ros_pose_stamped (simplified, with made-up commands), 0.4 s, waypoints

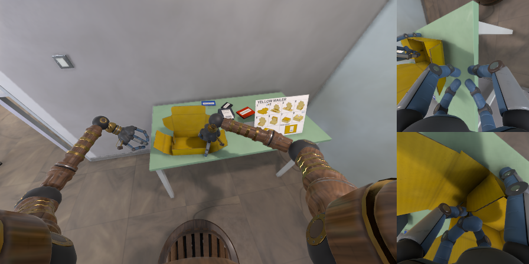R 710 -105 45, 29 9 -95, 15 98 14, 0, tips 0 4 170, 117 -3 176, -3 20 175, 26 0 113. L 687 329 71, 1 -67 -75, -71 52 -47, 30, tips 0 29 176, 20 0 174, 0 -20 174, -21 0 174. Base. Camera 115 -3 817, 66 -4 -75, -6 -100 0
right_pose: {position: {x: 0.7099, y: -0.1053, z: 0.0451}, orientation: {x: 0.086, y: 0.985, z: 0.060, w: 0.140}}
right_gripper: {position: 0.0000}
right_thumb: {thumb_x: 0.0000, thumb_y: 0.0036, thumb_z: 0.1701}
right_index: {index_x: 0.1167, index_y: -0.0026, index_z: 0.1762}
right_middle: {middle_x: -0.0027, middle_y: 0.0198, middle_z: 0.1754}
right_ring: {ring_x: 0.0258, ring_y: -0.0001, ring_z: 0.1133}
left_pose: {position: {x: 0.6867, y: 0.3292, z: 0.0711}, orientation: {x: 0.364, y: -0.861, z: 0.330, w: 0.133}}
left_gripper: {position: 0.0300}
left_thumb: {thumb_x: 0.0000, thumb_y: 0.0294, thumb_z: 0.1762}
left_index: {index_x: 0.0204, index_y: 0.0000, index_z: 0.1741}
left_middle: {middle_x: 0.0000, middle_y: -0.0202, middle_z: 0.1739}
left_ring: {ring_x: -0.0206, ring_y: -0.0001, ring_z: 0.1738}
base: {forward: 0.0000, left: 0.0000, turn_left: 0.000}

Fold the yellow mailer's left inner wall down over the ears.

right_pose: {position: {x: 0.7107, y: -0.1057, z: 0.0429}, orientation: {x: 0.085, y: 0.984, z: 0.060, w: 0.142}}
right_thumb: {thumb_x: 0.0000, thumb_y: 0.0164, thumb_z: 0.1592}
right_index: {index_x: 0.1144, index_y: 0.0005, index_z: 0.1766}
right_middle: {middle_x: -0.0005, middle_y: 0.0012, middle_z: 0.1646}
right_ring: {ring_x: 0.0255, ring_y: -0.0001, ring_z: 0.1131}
left_pose: {position: {x: 0.6878, y: 0.3230, z: 0.0710}, orientation: {x: 0.364, y: -0.859, z: 0.334, w: 0.136}}
left_gripper: {position: 0.0435}
left_thumb: {thumb_x: 0.0000, thumb_y: 0.0316, thumb_z: 0.1786}
left_index: {index_x: 0.0319, index_y: 0.0000, index_z: 0.1790}
left_middle: {middle_x: 0.0000, middle_y: -0.0316, middle_z: 0.1791}
left_ring: {ring_x: -0.0320, ring_y: -0.0001, ring_z: 0.1790}
base: {forward: -0.0001, left: 0.0000, turn_left: 0.000}
